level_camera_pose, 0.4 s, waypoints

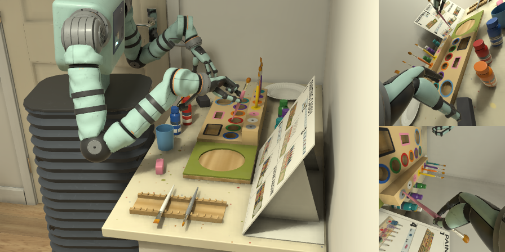R 126 584 1376, 82 55 -17, 38 -29 88, 0, tips 13 31 105, 14 49 105, 5 37 56. L 27 660 1760, 0 100 0, -74 0 68, 80, tips 12 7 104, 18 -85 105, 3 -85 105. Base. Camera 780, -2 44 90, 100 3 0
R532646594582555483538471588000t500500500i500500500m500500500 L507665690500600500426500568080t500500500i500500500m500500500 B500500500

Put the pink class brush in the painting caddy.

R543646622594533497506491599000t500505498i501494498m500500501 L507665690500600500426500568079
